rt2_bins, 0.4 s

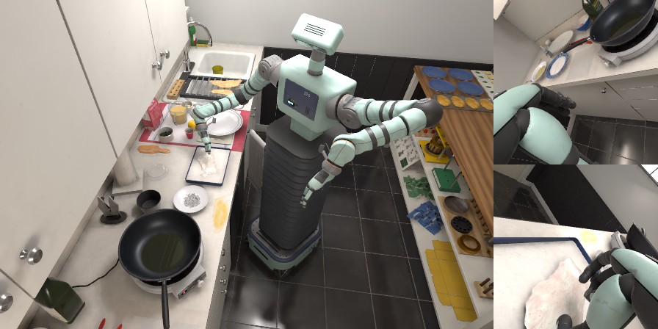R 368 -311 50, 7 15 -99, 43 89 17, 29, tips 13 11 90, 13 68 91, 6 37 62. L 396 361 332, 0 0 -100, -100 0 0, 81, tips 13 10 103, 18 -89 104, 3 -89 105. Base. Camera 1045 720 1198, -48 -51 -71, -75 67 2

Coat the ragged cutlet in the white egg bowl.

0 139 129 168 112 138 74 164 128 128 128 128 127 128 128 128 128 128 128 128 128 128 128 0 128 128 128 128 128 128 128 128 128 128 128 128
